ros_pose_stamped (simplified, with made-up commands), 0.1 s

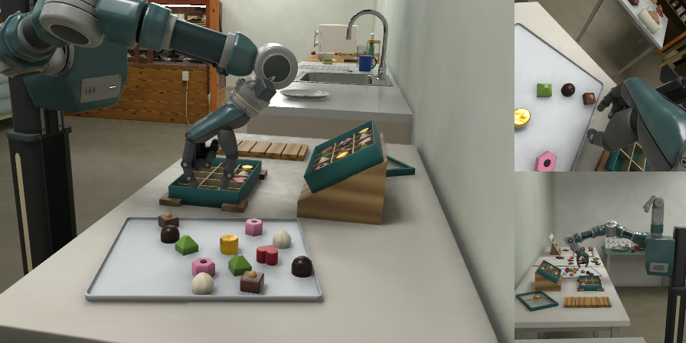R 558 -220 84, 0 -1 -100, -88 -47 1, 19, tips 15 23 124, 15 71 125, 7 43 74, -10 40 66, -21 39 59. Base. Camera 992 -927 352, -42 86 -29, 90 44 3
pose: {position: {x: 0.5577, y: -0.2203, z: 0.0845}, orientation: {x: 0.856, y: -0.517, z: 0.000, w: 0.004}}
gripper: {position: 0.0195}
thumb: {thumb_x: 0.0152, thumb_y: 0.0226, thumb_z: 0.1244}
index: {index_x: 0.0152, index_y: 0.0711, index_z: 0.1251}
middle: {middle_x: 0.0067, middle_y: 0.0431, middle_z: 0.0742}
ring: {ring_x: -0.0099, ring_y: 0.0401, ring_z: 0.0659}
little: {little_x: -0.0214, little_y: 0.0392, little_z: 0.0595}
base: {forward: 0.0000, left: 0.0000, turn_left: 0.000}

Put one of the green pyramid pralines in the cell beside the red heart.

pose: {position: {x: 0.5638, y: -0.2492, z: 0.0817}, orientation: {x: 0.898, y: -0.440, z: 0.001, w: 0.008}}
gripper: {position: 0.0194}
thumb: {thumb_x: 0.0153, thumb_y: 0.0228, thumb_z: 0.1244}
index: {index_x: 0.0151, index_y: 0.0709, index_z: 0.1251}
middle: {middle_x: 0.0067, middle_y: 0.0432, middle_z: 0.0744}
ring: {ring_x: -0.0099, ring_y: 0.0403, ring_z: 0.0651}
little: {little_x: -0.0212, little_y: 0.0393, little_z: 0.0596}
